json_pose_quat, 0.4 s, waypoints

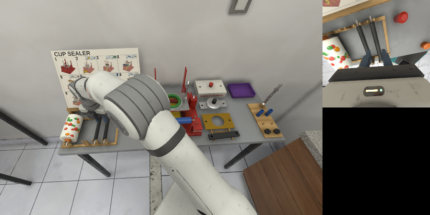R 118 654 117, 0 0 -100, 51 -86 -1, 32. Base. Head 36 53. Camera -17 194 736, 48 35 -80, 59 -81 0
{"arm": {"position": [0.118, 0.654, 0.117], "rotation": [0.003, -0.964, -0.266, 0.002], "gripper": 0.032}, "base": [0.000, 0.000, 0.000], "head": [0.633, 0.933]}

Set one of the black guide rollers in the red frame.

{"arm": {"position": [0.096, 0.687, 0.106], "rotation": [0.005, -0.940, -0.340, -0.001]}}
